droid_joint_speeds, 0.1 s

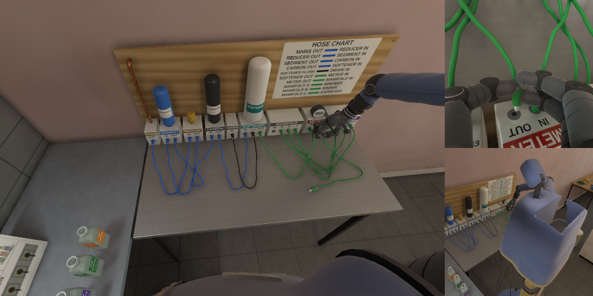R joints 87 65 -120 76 -45 23 21, 762 -638 92, 13 33 -93, 6 94 34, 0, tips 0 -14 159, 15 5 161, -15 13 160. Torso joints 930. Base. Head -9 51. Camera 132 -23 890, 62 -9 -78, -16 -99 -1

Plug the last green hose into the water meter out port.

[0.01, -0.05, -0.01, -0.04, -0.07, -0.05, 0.05, 1.00, 0.000, 0.000, 0.000, 0.000, 0.000, 0.000, 0.000, 0.000, 0.000, 0.000, 0.000, 0.000, 0.00, 0.00, 0.00]
